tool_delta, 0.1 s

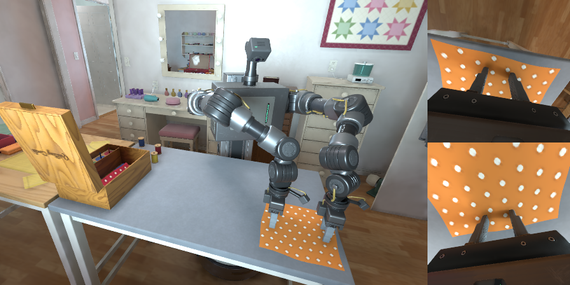R 238 577 586, 0 100 0, -31 0 -95, 45. L 405 577 531, 0 100 0, -32 0 -95, 45. Base. Camera 590, 1 42 91, 100 -3 0

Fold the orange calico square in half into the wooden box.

R500500503500500500493 L500500503500500500493
